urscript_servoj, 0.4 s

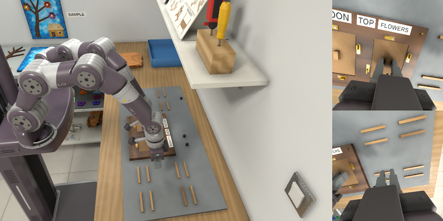R joints 10 28 40 76 1 33 -10, 495 -265 906, 7 0 -100, -1 -100 0, 15. L joints -33 62 1 84 -10 26 43, 489 -71 839, 14 0 -99, 1 -100 0, 24. Torso joints 734. Base. Camera 398 -914 1709, 15 77 -62, 99 -16 3
servoj([0.1755, 0.4860, 0.6938, 1.3182, 0.0136, 0.5752, -0.1796]) # right
rq_move(216) # right
servoj([-0.5801, 1.0907, 0.0124, 1.4710, -0.1831, 0.4521, 0.7470]) # left
rq_move(190) # left
set_torso([0.734])
set_base([0.000, 0.000, 0.0000])

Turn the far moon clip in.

servoj([0.1754, 0.4847, 0.6945, 1.3196, 0.0135, 0.5741, -0.1796]) # right
servoj([-0.5755, 1.0549, 0.0131, 1.4983, -0.1769, 0.4615, 0.7363]) # left
rq_move(168) # left
set_base([0.000, 0.000, -0.0001])
